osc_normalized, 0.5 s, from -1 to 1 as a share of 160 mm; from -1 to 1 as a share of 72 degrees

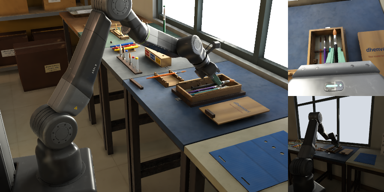R 723 215 66, 62 11 -78, 18 -98 0, 11. Base. Camera 158 -925 617, 19 88 -44, 97 -22 -2

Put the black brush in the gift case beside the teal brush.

[-0.004, -0.001, -0.083, 0.000, 0.000, 0.000, 1.00, 0.000, 0.000, 0.000]
